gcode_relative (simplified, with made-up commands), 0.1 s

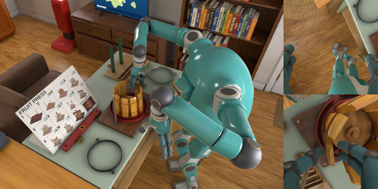R 369 -165 170, 6 4 -100, 85 53 7, 25, tips 0 -21 145, 12 20 147, -12 20 146. L 359 358 367, 1 -1 -100, 34 -94 1, 126, tips 0 75 145, 12 -74 147, -12 -74 147. Base. Camera 490 851 1129, -10 -69 -71, -99 14 0

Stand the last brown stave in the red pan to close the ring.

T1 G91 G1 X-0.1 Y0.1 Z13.0 A0.0 B0.0 C-1.0 S33.7
